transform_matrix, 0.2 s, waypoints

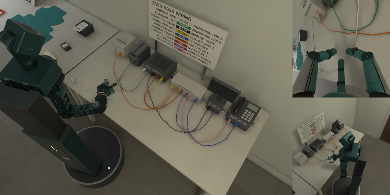R 324 -142 104, 72 18 -67, -65 -17 -74, 29, tips 0 -23 153, 20 11 153, -20 11 153. Base. Camera -395 -667 1292, 50 17 -85, 28 -96 -3
matrix: 0.248 -0.647 0.721 0.324 -0.969 -0.173 0.178 -0.142 0.010 -0.743 -0.669 0.104; gripper: 0.029; thumb: 0.000 -0.023 0.153; index: 0.020 0.011 0.153; middle: -0.020 0.011 0.153
base: 0.000 0.000 0.000

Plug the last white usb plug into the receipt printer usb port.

matrix: 0.273 -0.644 0.715 0.321 -0.962 -0.184 0.202 -0.141 0.002 -0.743 -0.670 0.108; middle: -0.020 0.012 0.153
base: 0.000 0.000 0.005
